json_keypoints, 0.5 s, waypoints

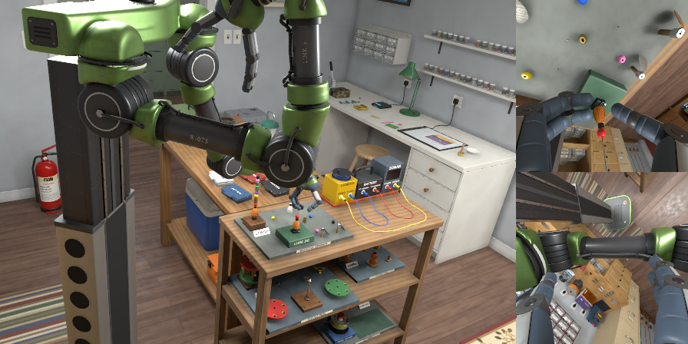R 308 -207 1679, -37 -2 -93, 93 0 -37, 126, tips 0 -75 145, 12 74 147, -12 74 147. L 463 534 973, 5 -29 -96, 91 -37 16, 23, tips 0 20 129, 12 -20 130, -12 -19 131. Base. Camera 572 -1049 1884, -17 88 -44, 97 23 8
{"right": {"points": [352.0, -205.5, 1790.3, 240.1, -207.1, 1705.4, 376.1, -207.6, 1651.9], "thumb": [0.0, -75.4, 145.4], "index": [11.5, 73.6, 146.7], "middle": [-11.5, 73.6, 146.7]}, "left": {"points": [456.8, 569.0, 1087.4, 482.7, 526.2, 976.2, 443.7, 542.0, 969.2], "thumb": [0.0, 20.3, 129.4], "index": [11.5, -19.6, 130.2], "middle": [-11.5, -19.4, 130.6]}, "base": [0.0, 0.0, 0.000]}

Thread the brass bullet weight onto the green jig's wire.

{"right": {"points": [351.3, -206.4, 1790.4, 239.4, -208.0, 1705.4, 375.4, -208.4, 1652.0], "thumb": [0.0, -74.9, 145.6]}, "left": {"points": [466.8, 606.0, 1032.0, 483.9, 603.3, 911.4, 441.8, 610.6, 912.8], "thumb": [0.0, 20.9, 129.4], "index": [11.5, -19.7, 130.2], "middle": [-11.5, -19.6, 130.5]}, "base": [0.0, -0.1, 0.000]}
